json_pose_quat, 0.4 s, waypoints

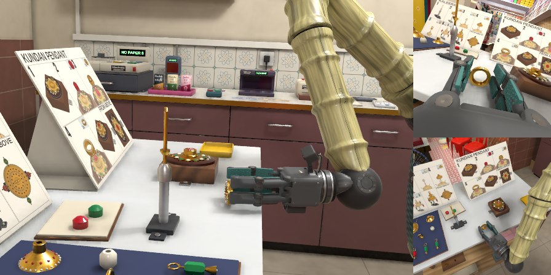R 600 162 888, 99 10 0, 10 -99 -1, 45. Camera 642 962 1152, 2 -98 -21, -100 -3 4
{"arm": {"position": [0.600, 0.162, 0.888], "rotation": [0.039, -0.706, -0.035, -0.706], "gripper": 0.045}}

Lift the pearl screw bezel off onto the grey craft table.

{"arm": {"position": [0.599, 0.163, 0.888], "rotation": [0.039, -0.709, -0.034, -0.703], "gripper": 0.060}}
